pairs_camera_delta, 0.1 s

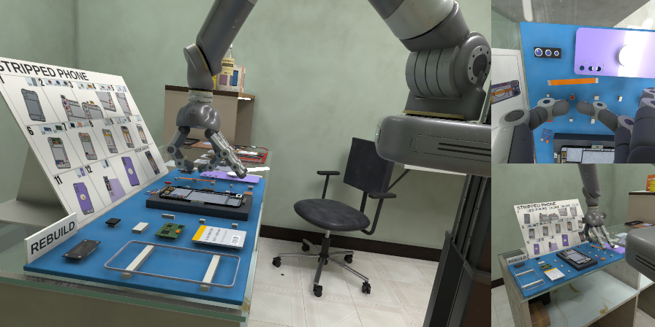R -132 18 807, -10 97 21, 99 12 -9, 10, tips 0 -17 158, 30 122 160, 0 16 160, -30 125 157. Base. Camera 240, 10 -97 -21

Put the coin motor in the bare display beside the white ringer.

position x=+0 y=+4 z=+1 grip=-1 thumb thumb_x=+0 thumb_y=+0 thumb_z=+0 index index_x=+0 index_y=+4 index_z=-4 middle middle_x=+0 middle_y=+0 middle_z=+0 ring ring_x=+0 ring_y=+0 ring_z=+0 | base forward=+0 left=+0 turn_left=+0.0
